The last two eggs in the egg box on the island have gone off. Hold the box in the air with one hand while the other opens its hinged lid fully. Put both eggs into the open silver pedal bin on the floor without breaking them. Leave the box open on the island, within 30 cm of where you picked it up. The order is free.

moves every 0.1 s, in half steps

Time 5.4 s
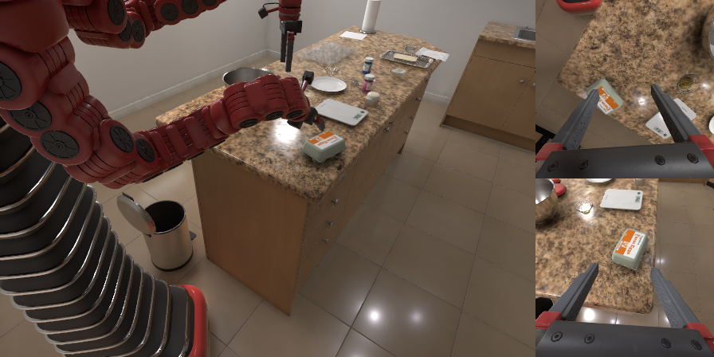C540 R537614455532564570586511450080e470592407 L520594513500600500484500599080e472532505

R497498497500500500475 L497498497500500500460
R503496500503502497500 L499500494497494497460
R510496501507506495500 L506504489489488494460
R516496503510510491500 L512510486483480489460
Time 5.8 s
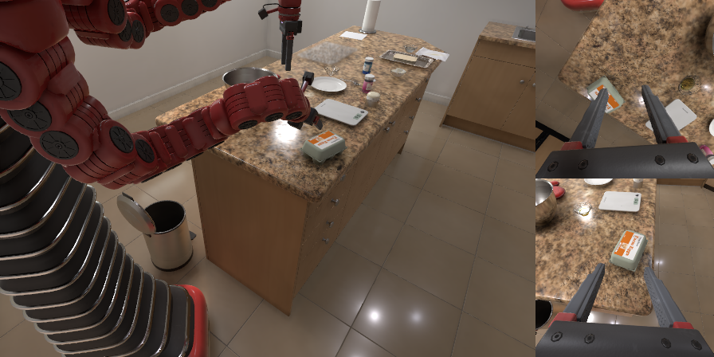C540 R538614456535562571585510449055e469593407 L520595512502600497480504598044e471533505

R522496502515512489500 L517514483479474485460e490530525
R525494505516514487500 L518514481476468485463e483522527
R527494505517516486500 L519514480474466484500
R526496506517518483500e476540501 L518514478473464485500e478530526
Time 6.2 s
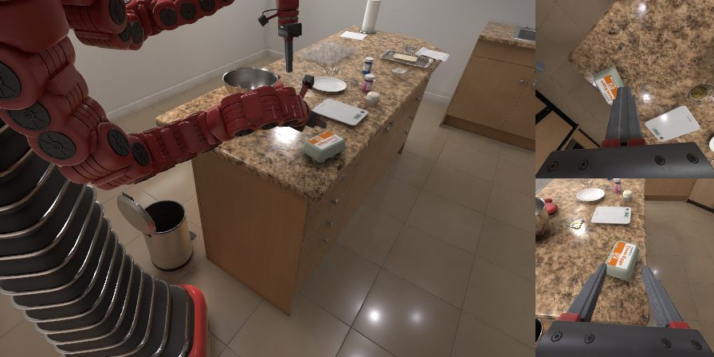C540 R542613457544553573582509443055e466596407 L524598510512598484464519591000e469537510

R526496509518518481500e476548498 L519512480470464486500
R527494512519518480500 L518508484469464487500
R524494515519516480500 L517506486471466488500
R520494517518516478500 L516506487469466490500
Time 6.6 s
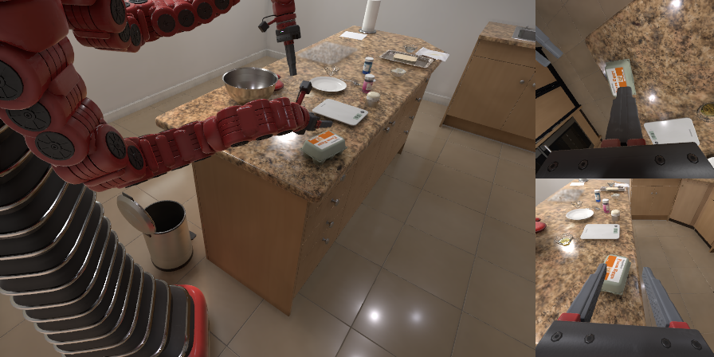C540 R546613459555541573578507437055e462603407 L527599508522594473450534580000e465544514

R519494518518516478500 L515504489470464493500e474514525
R516492521516516477500 L513500490470464493500
R514492524515516479500 L511498493468464494500
R512492526515516479500 L511494496468466494500
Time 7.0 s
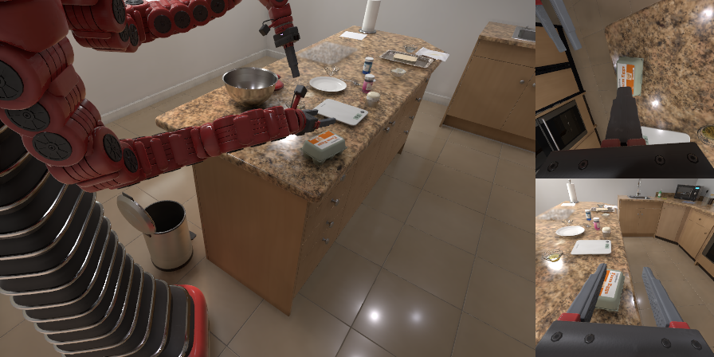C540 R550612463567526570572504430055e457607409 L530600506533586461436551558000e461547518

R510494529515516479500 L511494496468466494500
R507494532516516477500 L511492499468464494500
R504492532516516477500 L510488501467464496500
R501492537516516477500 L507484504467466496500
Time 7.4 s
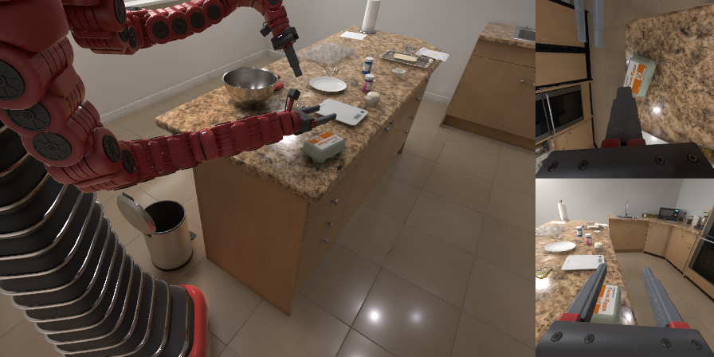C540 R552611468574512566566502425055e453612411 L532599507542578455429560537000e457554521

R496492539515518479500 L506484502466468497500
R494490542514520480500 L505484504466468500500
R489494548513520482500 L504482508466468500500
R485492550511522483500 L502478510465468502500
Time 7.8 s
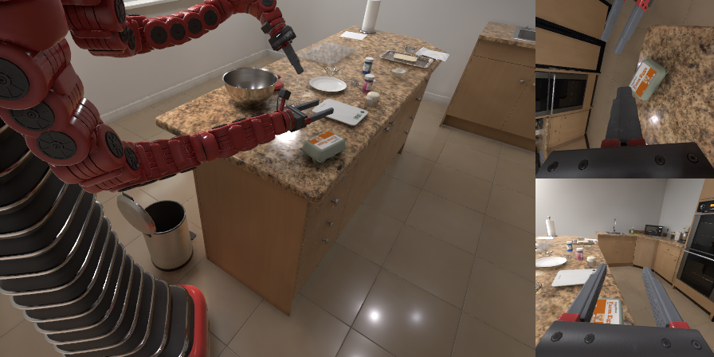C540 R551610477582497557558501418055e451617414 L533597508553567449424565507000e453559523

R478492555510524485500 L501476511465468502500
R472490552509528492500 L500472516465468502500
R468488551507528498500 L499470517465468502500
R464488543503528505500 L496468520465468505500
